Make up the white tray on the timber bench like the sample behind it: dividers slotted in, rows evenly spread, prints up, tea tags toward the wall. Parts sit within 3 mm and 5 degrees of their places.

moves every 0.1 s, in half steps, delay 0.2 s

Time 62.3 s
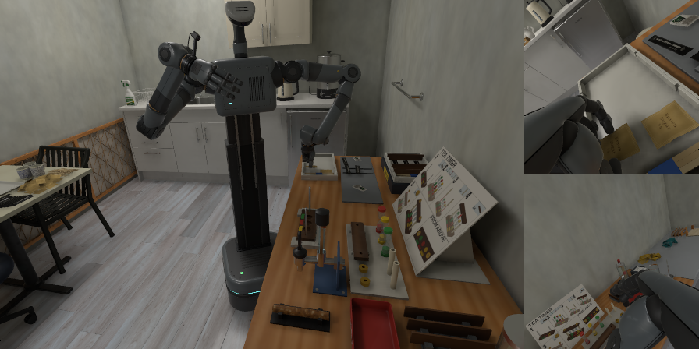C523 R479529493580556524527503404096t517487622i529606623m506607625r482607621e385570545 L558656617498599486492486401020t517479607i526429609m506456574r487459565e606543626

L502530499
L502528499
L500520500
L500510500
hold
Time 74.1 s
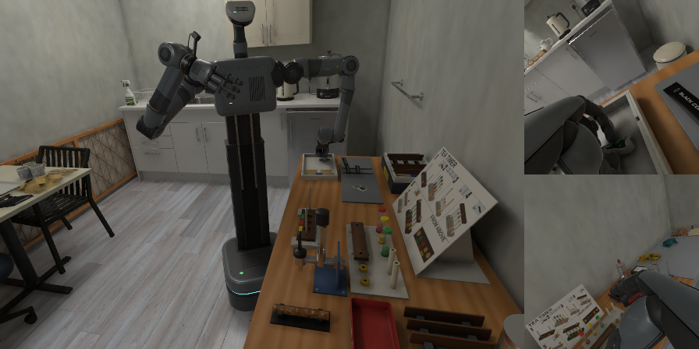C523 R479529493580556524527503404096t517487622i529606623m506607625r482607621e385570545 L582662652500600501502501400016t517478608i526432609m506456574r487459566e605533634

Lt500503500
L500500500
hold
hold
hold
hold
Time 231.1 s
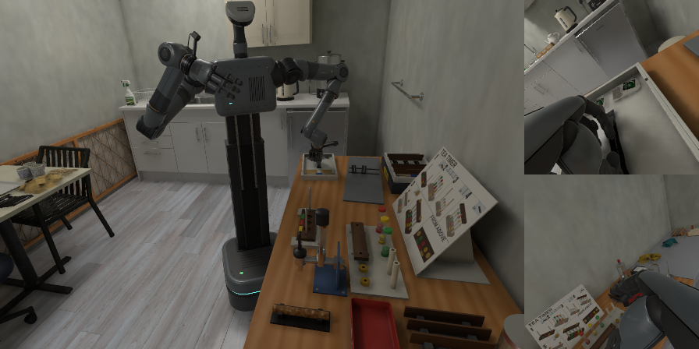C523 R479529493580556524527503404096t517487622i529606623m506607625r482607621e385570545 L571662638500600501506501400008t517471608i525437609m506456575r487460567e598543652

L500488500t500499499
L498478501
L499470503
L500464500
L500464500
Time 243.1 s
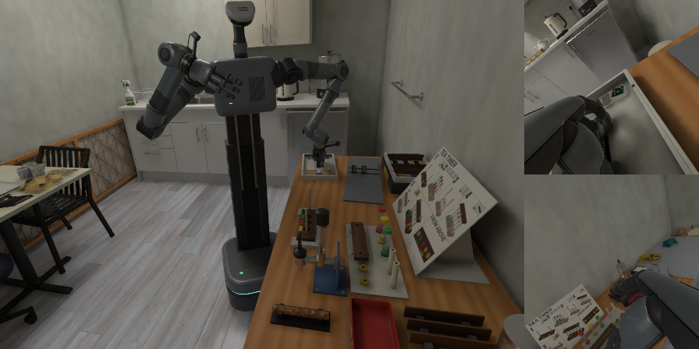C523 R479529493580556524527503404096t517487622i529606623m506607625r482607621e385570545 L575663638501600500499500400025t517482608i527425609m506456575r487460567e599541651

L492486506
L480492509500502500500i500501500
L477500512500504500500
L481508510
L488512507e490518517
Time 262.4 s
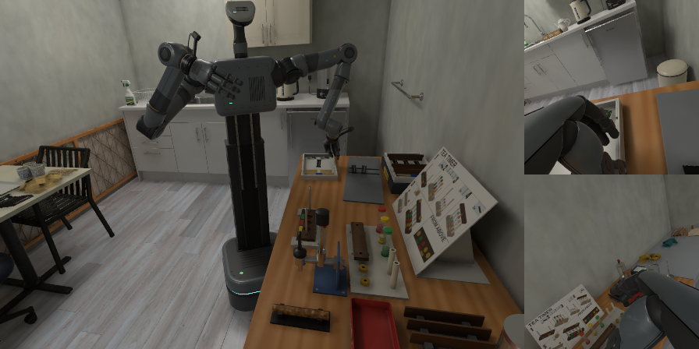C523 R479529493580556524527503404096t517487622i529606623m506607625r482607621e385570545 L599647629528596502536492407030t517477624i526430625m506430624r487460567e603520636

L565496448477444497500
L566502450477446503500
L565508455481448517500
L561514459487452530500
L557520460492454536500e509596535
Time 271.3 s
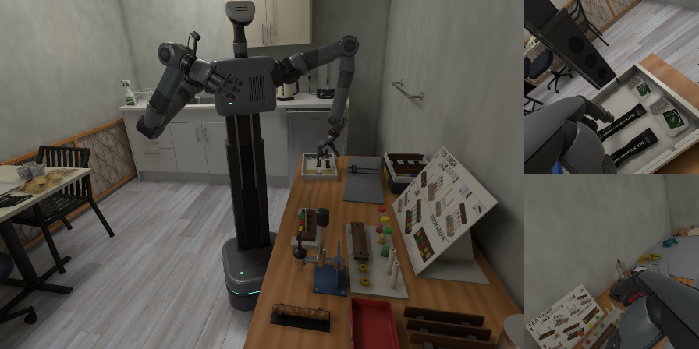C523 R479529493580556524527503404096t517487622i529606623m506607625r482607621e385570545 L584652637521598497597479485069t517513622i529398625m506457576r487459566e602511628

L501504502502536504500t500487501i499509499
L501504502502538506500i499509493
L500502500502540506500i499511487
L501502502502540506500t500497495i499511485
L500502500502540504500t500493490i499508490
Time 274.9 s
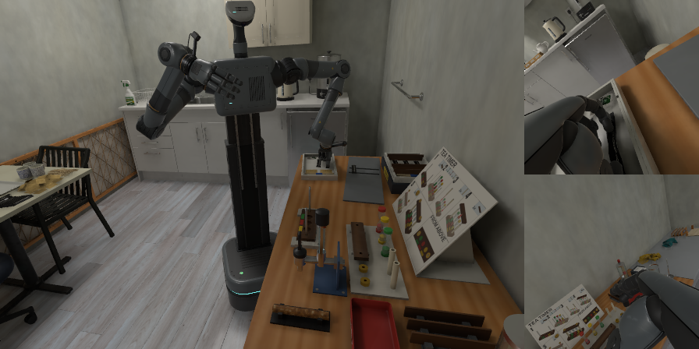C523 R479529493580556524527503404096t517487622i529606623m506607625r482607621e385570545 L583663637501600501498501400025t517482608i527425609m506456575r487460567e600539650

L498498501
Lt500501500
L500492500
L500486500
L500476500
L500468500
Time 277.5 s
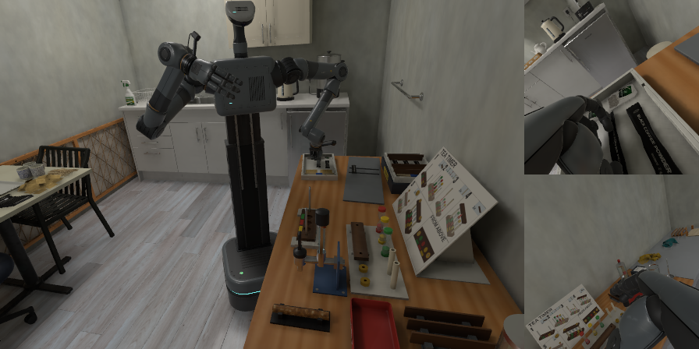C523 R479529493580556524527503404096t517487622i529606623m506607625r482607621e385570545 L572663642500600500495500400026t517483607i527425609m506456575r487460567e598541654

L496502491498496501500
L498502490498496501500
L498502490498496501500
L497502493500496500500
L497502493501496502500
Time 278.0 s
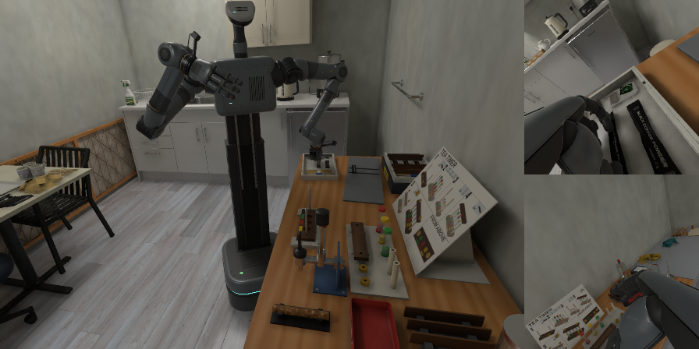C523 R479529493580556524527503404096t517487622i529606623m506607625r482607621e385570545 L571663640500600500499500400025t517483607i527425609m506456575r487460567e598542654

L497502493499496503500
hold
L498502496
hold
hold
L500504496499500498500
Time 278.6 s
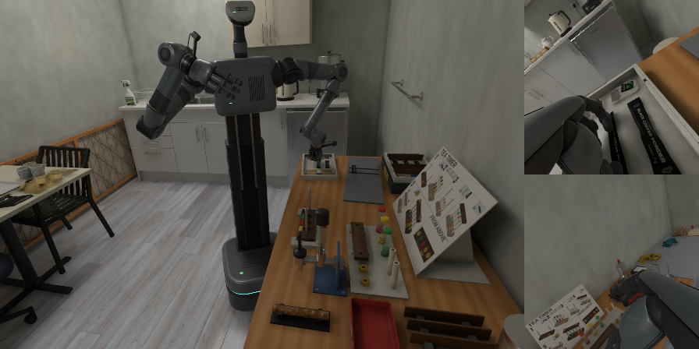C523 R479529493580556524527503404096t517487622i529606623m506607625r482607621e385570545 L571663639499600500501500400025t517483607i527425609m506456575r487460567e598543653

L499504494
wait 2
L498502496
L498500496
hold
L499500498
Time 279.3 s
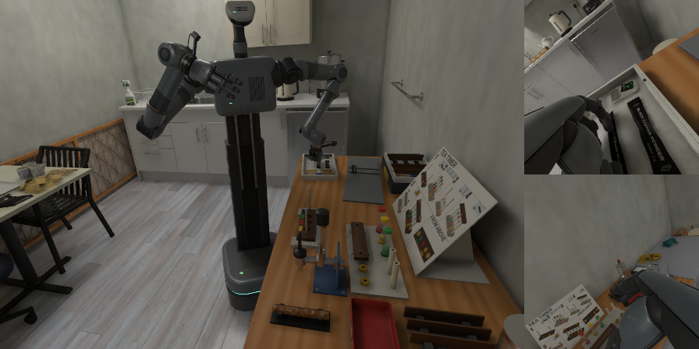C523 R479529493580556524527503404096t517487622i529606623m506607625r482607621e385570545 L571663639500600500501500400025t517483607i527425609m506456575r487460567e598543653

L499498498i500501500
hold
L500492500
L501486502
L501476502
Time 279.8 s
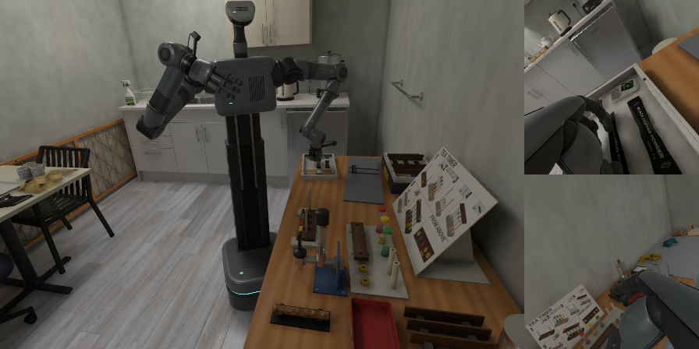C523 R479529493580556524527503404096t517487622i529606623m506607625r482607621e385570545 L570662638500600500501500400025t517483607i526426609m506456575r487460567e598542653

L501470502i500499500
L500466500
L500468500
L499480503
hold
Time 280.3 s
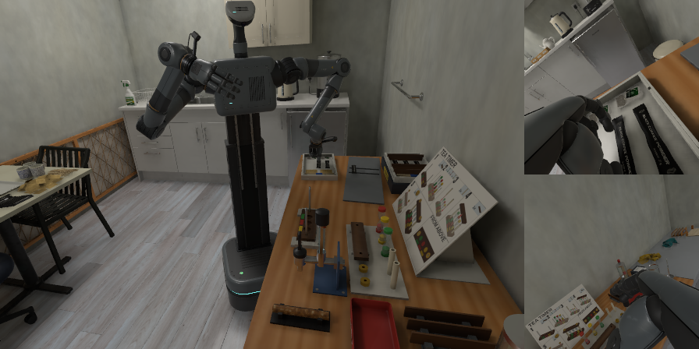C523 R479529493580556524527503404096t517487622i529606623m506607625r482607621e385570545 L571654638500600500501500400025t517483607i527425609m506456575r487460567e600533649

L500500500
hold
hold
hold
hold
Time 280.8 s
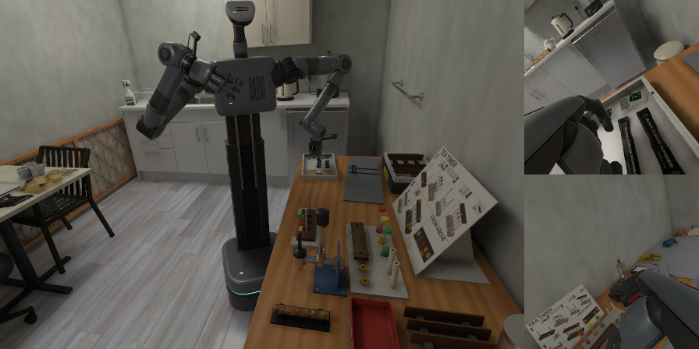C523 R479529493580556524527503404096t517487622i529606623m506607625r482607621e385570545 L570653639500600500501500400025t517483607i527425609m506456575r487460567e601532648

hold
hold
hold
hold
hold
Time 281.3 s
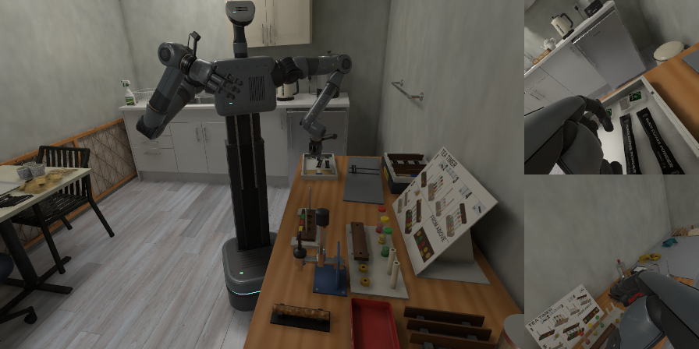C523 R479529493580556524527503404096t517487622i529606623m506607625r482607621e385570545 L570653639500600500501500400025t517483607i527425609m506456575r487460567e600532648

hold
hold
hold
L505510507500510500500
L510520513500522500500
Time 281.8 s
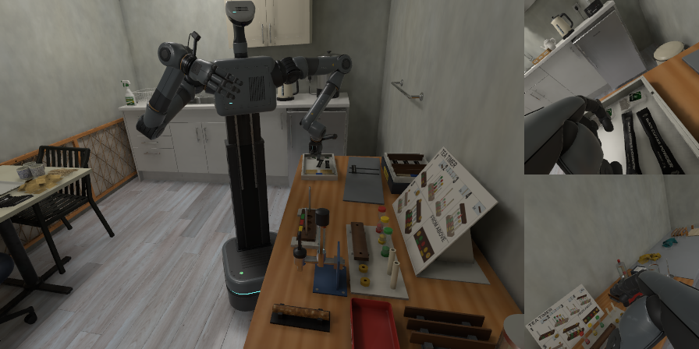C523 R479529493580556524527503404096t517487622i529606623m506607625r482607621e385570545 L570653639500600500501500400025t517483607i527425609m506456575r487460567e600532648

L512526519500526500500
L514526518500526500500
L509526511500518500500
L504526505500510500500e488530518
L501520502e490522517
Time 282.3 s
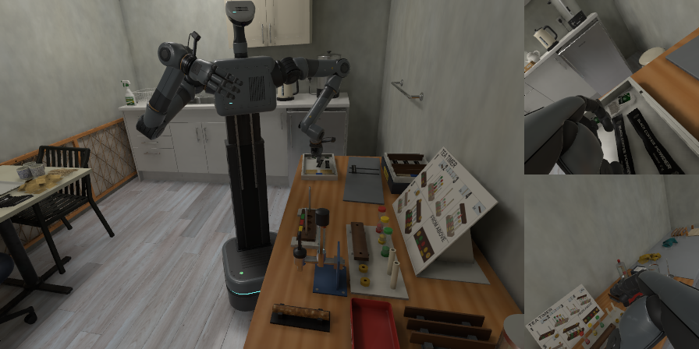C523 R479529493580556524527503404096t517487622i529606623m506607625r482607621e385570545 L573660642500600500481500402025t517483607i527425609m506456575r487460567e599539652

L500512500
hold
hold
hold
hold
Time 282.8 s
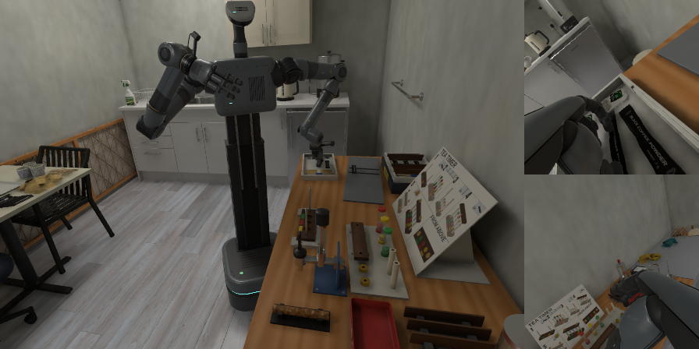C523 R479529493580556524527503404096t517487622i529606623m506607625r482607621e385570545 L574663643500600500479500402025t517483607i527425609m506456575r487460567e597542655

hold
L498502501
L497502499500498500500
L497502497500494500500
L496502495500492500500
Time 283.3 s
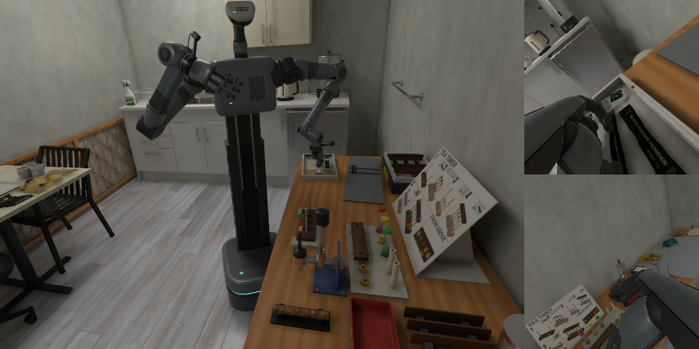C523 R479529493580556524527503404096t517487622i529606623m506607625r482607621e385570545 L573663642500600500480500402025t517483607i527425609m506456575r487460567e597542655

L496502495500494500500
L496502495500494500500
L496502495500492500500
L496502495500492500500
L495502493500494500500
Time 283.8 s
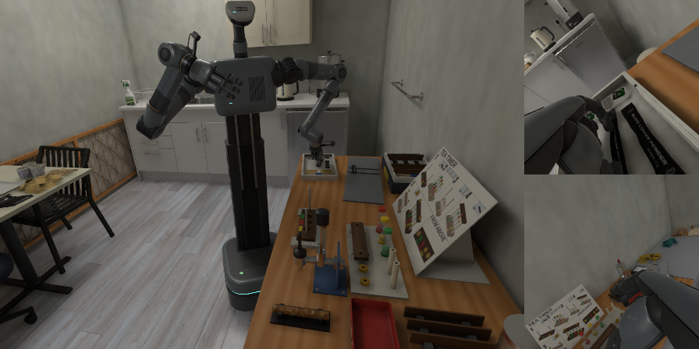C523 R479529493580556524527503404096t517487622i529606623m506607625r482607621e385570545 L573663642500600500485500401025t517483607i527425609m506456575r487460567e597543655

L495502493498494501500
L498502494498494501500
L496502495500494500500t501500501
L495502493500492500500
L495502493498492501500i500501501
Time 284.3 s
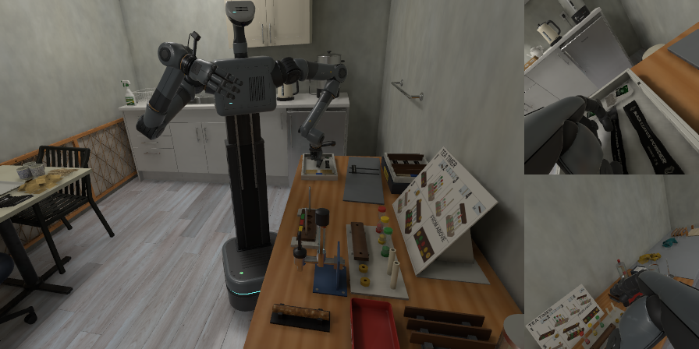C523 R479529493580556524527503404096t517487622i529606623m506607625r482607621e385570545 L572663641500600500491500400026t517483607i527425609m506456575r487460567e597543655

L498502494500494500500
L496502495500494500500t499501500
L495502493498492501500
L495502493499492503500
L498502494501494502500
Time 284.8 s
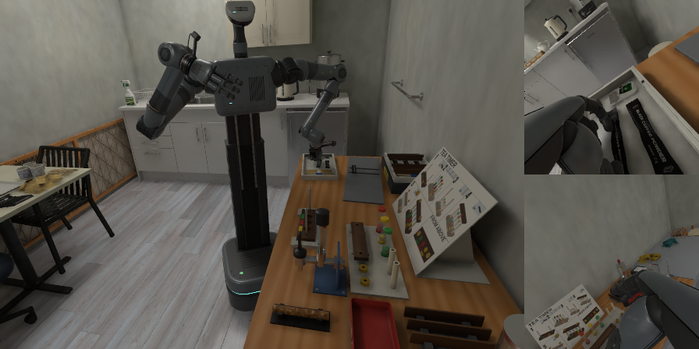C523 R479529493580556524527503404096t517487622i529606623m506607625r482607621e385570545 L571663640501600500498500400025t517483608i527425609m506456575r487460567e597543654

L498502494500494500500
L496502495500494500500
hold
hold
L499502498
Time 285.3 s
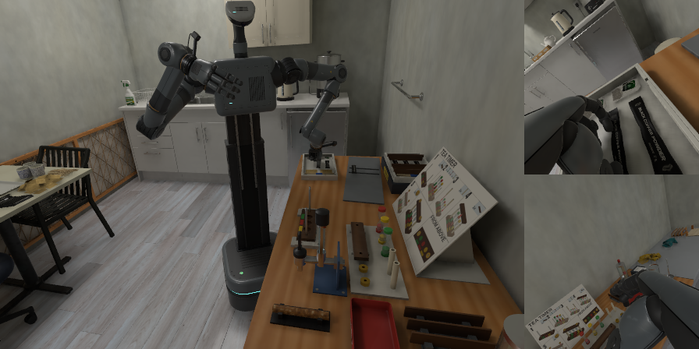C523 R479529493580556524527503404096t517487622i529606623m506607625r482607621e385570545 L570663639500600501503501400025t517483608i527425609m506456575r487460567e597544654

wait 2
L501504497498496501500
L500504496496494500500
L499504494497492499500t500500499
L498504494498492501500i500499500
L498504494498492501500i500499500
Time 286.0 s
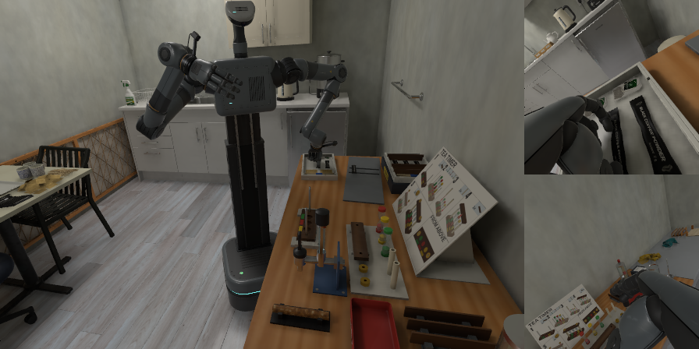C523 R478529493580555524527503404096t517487622i529606623m506607625r482607621e385570545 L570663638501600500508500400025t517483607i527425609m506456575r487460567e597543654

L498504496498494501500t500500501i500500501
L498502496498494501500i500501501
L498502496498494501500
hold
L501504497500498500500
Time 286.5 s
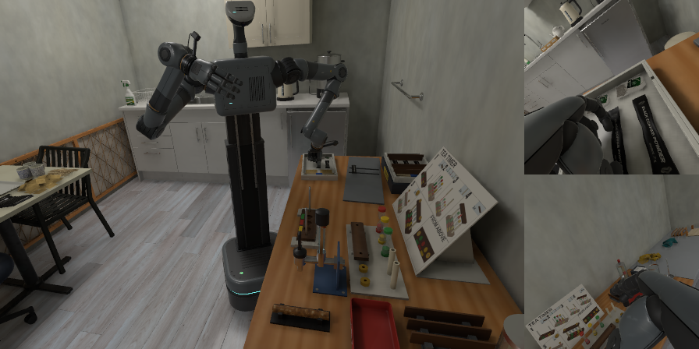C523 R478529493580555524527503404096t517487622i529606623m506607625r482607621e385570545 L569663638500600499513499401026t517483608i527425609m506456575r487460567e597543654

hold
hold
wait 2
Lt501500500
Li500501501
hold
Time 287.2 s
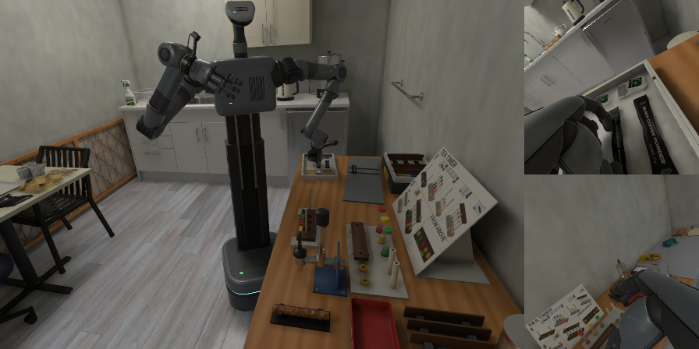C523 R478529493580555524527503404096t517487622i529606623m506607625r482607621e385570545 L569663638501600500514500401025t517483608i527425609m506456575r487460567e597543654

hold
hold
hold
hold
Lt500500499
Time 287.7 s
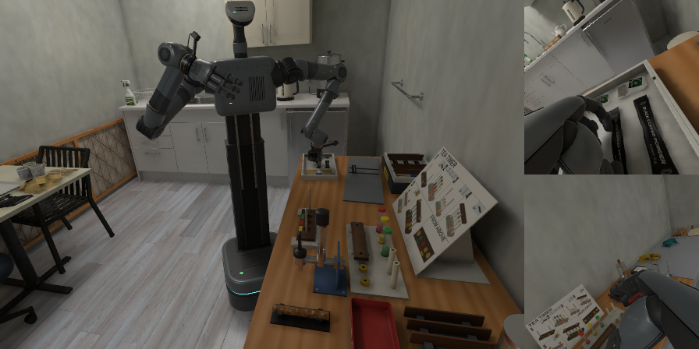C523 R478529493580555524527503404096t517487622i529606623m506607625r482607621e385570545 L569663638501600500514500401026t518483608i527425609m506456575r487460567e597543654

Lt499500499
Lt499500500
hold
Li500502501
hold
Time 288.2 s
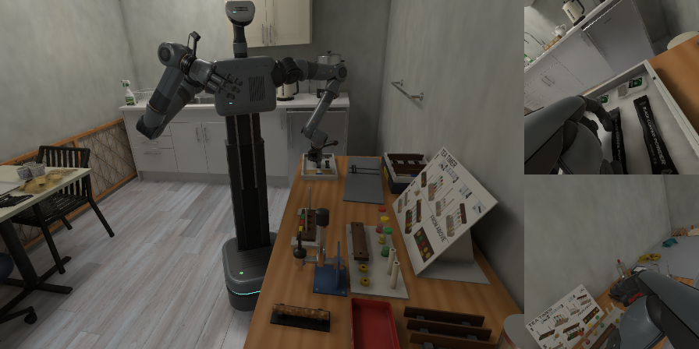C523 R478529493580555524527503404096t517487622i529606623m506607625r482607621e385570545 L569663638501600500514500401025t517482607i527425609m506456575r487460567e597543654

hold
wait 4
Li500501500
hold
hold
L501504497498500501500i500500501
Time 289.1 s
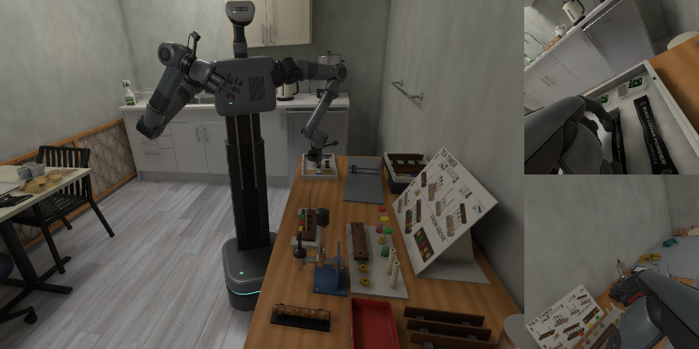C523 R478529493580555524527503404096t517487622i529606623m506607625r482607621e385570545 L569663638501600500514500401025t517483607i527426609m506456575r487460567e597543654

hold
hold
L502482495
L502460495499500503500t501500500
L499454498
L498462501i500500499
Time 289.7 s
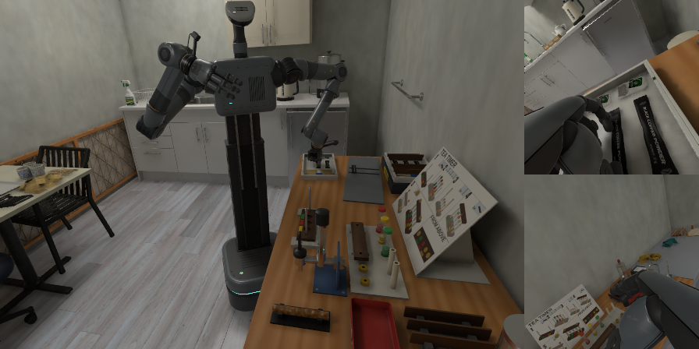C523 R479529493580556524527503404096t517487622i529606623m506607625r482607621e385570545 L570660637500600499514499401025t517483607i526425610m506456575r487460567e599538652

L498478501
L500492500t499500500
hold
hold
hold
